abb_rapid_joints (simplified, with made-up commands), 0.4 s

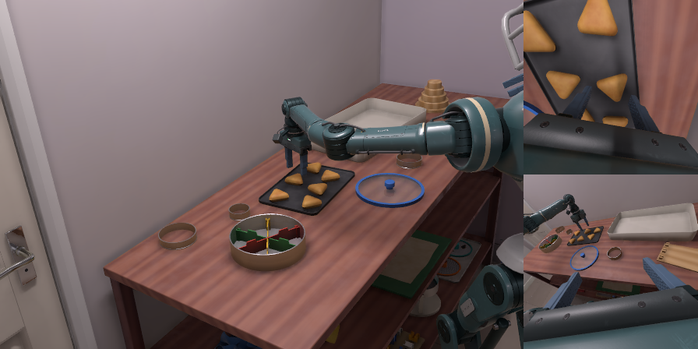R joints 51 59 -32 120 -75 59 -14, 444 -132 270, 32 83 -45, 91 -40 -9, 110. L joints 72 62 -66 55 -102 92 106, 501 557 63, 0 0 -100, 91 42 0, 66. Torso joints 396. Base. Camera -1124 879 864, 89 -11 -44, -16 -98 -7
T_ROB_R: MoveAbsJ [50.9,59.5,-31.5,119.9,-75.3,59.1,-14.1], v10, fine, tool0;
T_ROB_R: g_MoveTo 110.0;
T_ROB_L: MoveAbsJ [71.7,61.5,-65.8,55.0,-101.8,91.7,106.2], v10, fine, tool0;
T_ROB_L: g_MoveTo 66.3;
Set_torso [395.9];
Set_base [0.0,0.0,0.0];

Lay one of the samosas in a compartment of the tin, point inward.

T_ROB_L: MoveAbsJ [70.3,61.9,-65.8,55.3,-101.5,90.2,106.1], v20, fine, tool0;
